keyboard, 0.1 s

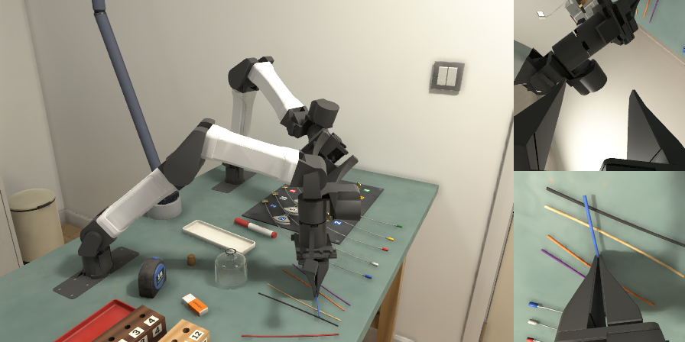R 120 547 703, 6 100 -3, -100 6 1, 2. L 139 390 891, 4 22 -98, 74 65 17, 75. Camera 568, 0 37 93, 100 0 0

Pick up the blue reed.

R> d2 r13 i1 e2 l1 x2 L> a2 r1 s3 k1
